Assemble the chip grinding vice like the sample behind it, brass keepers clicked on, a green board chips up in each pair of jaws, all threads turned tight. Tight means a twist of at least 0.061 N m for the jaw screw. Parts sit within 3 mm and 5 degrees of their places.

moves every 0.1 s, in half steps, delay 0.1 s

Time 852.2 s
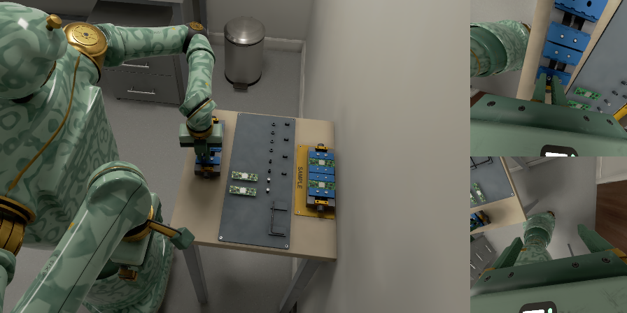C556 R461666312500600500487500401110e427624250 L478727403500600500598500520012e470680475

L500498500498388498500
L498500502500388500500
L498500502500388500500
L500500500500388500500
L500498500500390500500
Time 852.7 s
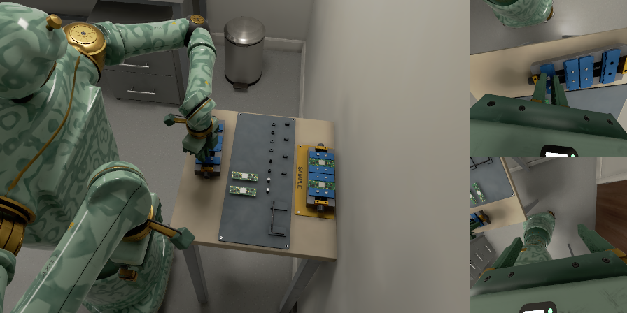C556 R461666312500600500487500401110e427624250 L478727403501600500529500596012e471674476

L500498500500388500500
L498498500500388498500
L498500500500388498500
L500500500498390500500
L500500500498388500500
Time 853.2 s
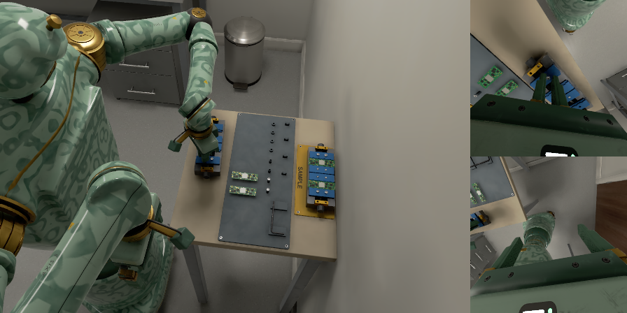C556 R461666312500600500487500401110e427624250 L478727403501600501431500572012e473668476

L498498502500388500500e502488498
L498498500500388500500
L498500500500388500500
L500500500498390500500
L500498500498390500500
